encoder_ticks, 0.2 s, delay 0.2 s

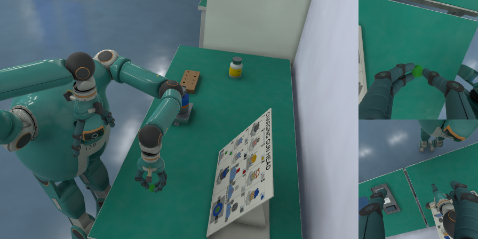R joints -6 147 55 101 -34 94 139, 322 -187 395, 0 0 -100, 0 100 0, 126, tips 0 -75 146, 12 74 147, -12 74 147. L joints 100 20 -65 79 86 -97 103, 452 -83 133, 0 -1 -100, -92 -40 0, 14, tips 0 16 145, 12 -15 146, -12 -14 146. Torso joints 467. Base. Camera 867 -711 1067, -35 69 -64, 88 47 3
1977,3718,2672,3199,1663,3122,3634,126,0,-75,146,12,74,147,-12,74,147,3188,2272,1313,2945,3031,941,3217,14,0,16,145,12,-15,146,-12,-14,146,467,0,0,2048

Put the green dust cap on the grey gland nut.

1979,3718,2672,3199,1663,3123,3635,126,0,-75,146,12,74,147,-12,74,147,3148,2474,1342,3199,3100,911,3269,0,0,5,141,12,-6,143,-12,-4,143,467,0,0,2048
